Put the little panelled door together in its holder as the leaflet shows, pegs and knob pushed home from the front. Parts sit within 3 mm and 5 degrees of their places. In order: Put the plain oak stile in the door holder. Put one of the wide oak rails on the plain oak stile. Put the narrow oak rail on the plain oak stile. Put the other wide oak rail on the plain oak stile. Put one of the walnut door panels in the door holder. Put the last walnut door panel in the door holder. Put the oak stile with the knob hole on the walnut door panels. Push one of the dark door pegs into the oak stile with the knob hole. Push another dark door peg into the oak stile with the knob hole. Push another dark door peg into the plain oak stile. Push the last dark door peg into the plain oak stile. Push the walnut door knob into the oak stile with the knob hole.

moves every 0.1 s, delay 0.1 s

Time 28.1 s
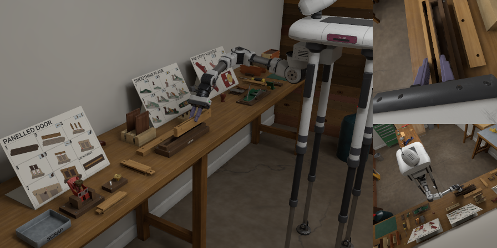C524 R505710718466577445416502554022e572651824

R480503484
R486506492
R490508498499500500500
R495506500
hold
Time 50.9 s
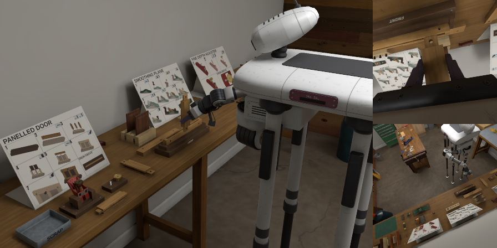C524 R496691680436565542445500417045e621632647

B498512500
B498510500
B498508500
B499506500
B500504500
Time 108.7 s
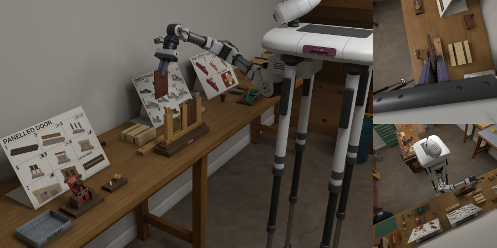C524 R468646714470584455416500555011e552634789

R502500499
R510501494
R520502489
R530502484e510502508
R535503480e511501508
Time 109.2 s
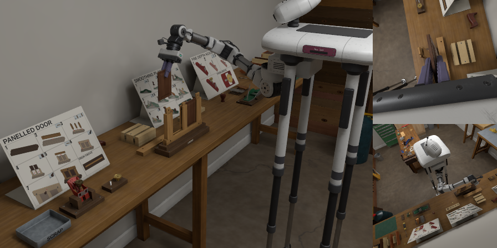C524 R476647709469584455417499555011e555634792

R531504482
R524506486
R514510491
R506512495
R501509499
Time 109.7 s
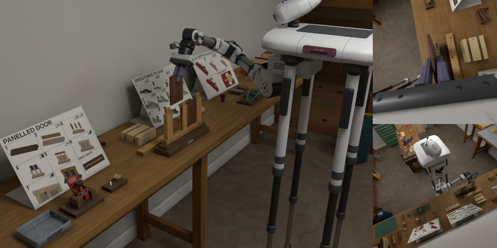C524 R487651703470584454416500555011e559635795

R500503500
hold
hold
R499500499
R498501498500500501500
R498501497
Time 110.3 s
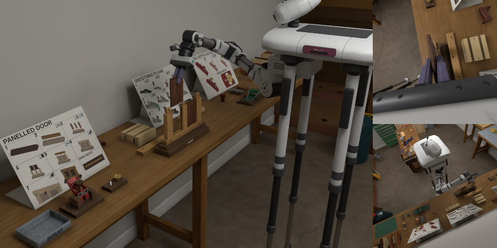C524 R487652703470584454416500555011e559635795

R498501497
R498500497
R498500497
R498501498
R499503499
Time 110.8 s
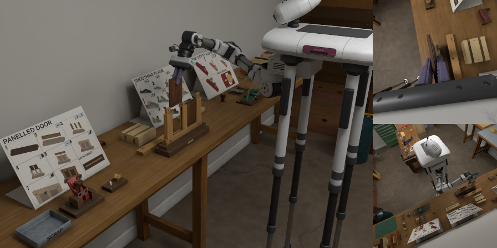C524 R486653701469583454416499555011e558635794

R500504500
R501504500
R501504501
R500505501
R500505501
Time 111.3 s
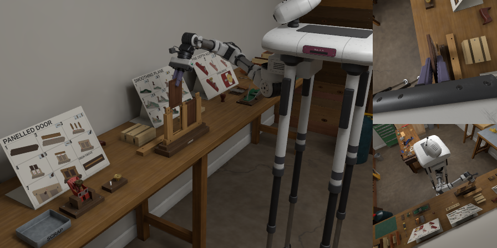C524 R486655701469583454416499555011e558636794

R501505500
R501505500
R500505500
R500505501
R500505500
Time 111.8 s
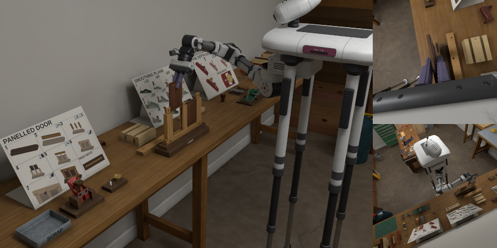C524 R486658701469583454416499555011e558637795

R500505500
R500505500
R500505500
R500505500
R500504500
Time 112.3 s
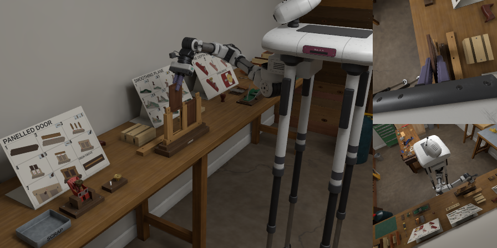C524 R486661701469583454416499555011e558639795

hold
hold
hold
R500511501
R499523501
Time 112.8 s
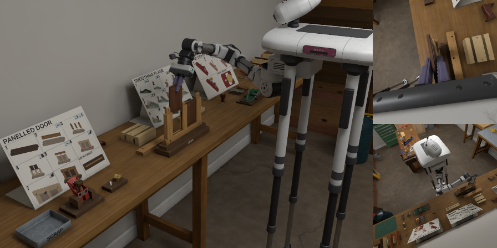C524 R486663701469583454416499555011e559640796

R499531501
R500534501
R500534500501501500500
R500533500
R499531501
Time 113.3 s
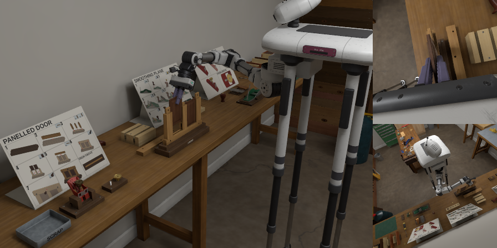C524 R486681701469584455417499555011e559648798

R499528501
R499520501
R500513501
R500509501
R499509501
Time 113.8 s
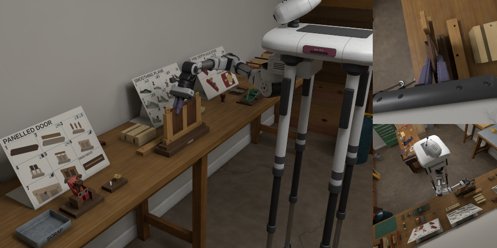C524 R486691701469583454417499555011e560652799

R499505501
R499504501
hold
hold
R499501500500500500500
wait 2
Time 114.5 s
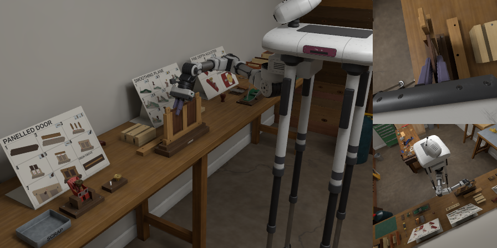C524 R486691701470583454417500555011e560653799

R500501500
R500500500500500500500
hold
hold
hold
hold
R500500500500500500539
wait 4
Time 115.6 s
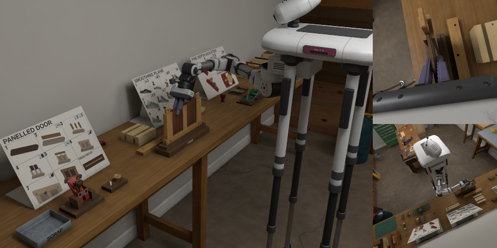C524 R486691701470583454417500555015e560653799

hold
hold
hold
R500496500501500501500
R499487500
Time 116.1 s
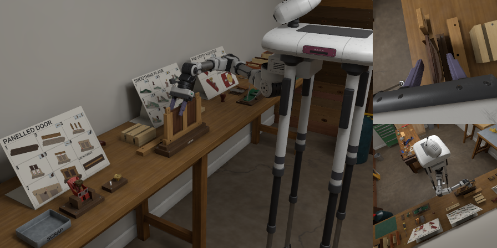C524 R486691701470583454417500555050e560652799

R500479500
R500474500
R496474503
R490477508
R482487516499500501500
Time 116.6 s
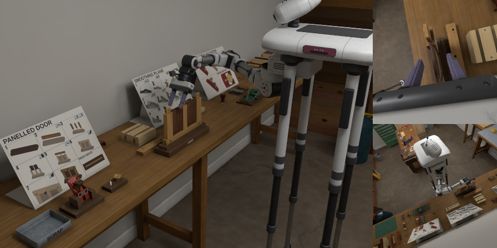C524 R485679702469584455417499555050e559647798

R472501525498500501500
R468515531497500501500
R468524533497500502500
R473531533497500503500
R481538531497500503500
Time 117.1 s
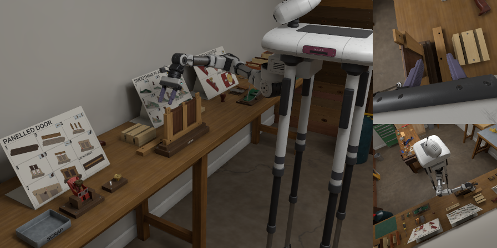C524 R470684717467581451416499555050e560658800

R487543530497501502500
R491545528497501502500
R498547524497500502500
R507548518497500502500
R516543510497500502500
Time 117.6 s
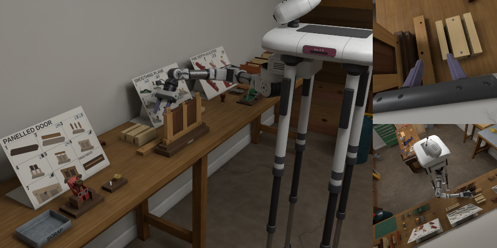C524 R465708731464576446417500555050e568676803

R524533500498500502500
R525522493
R521514492499501500500
R514508495
R506503497
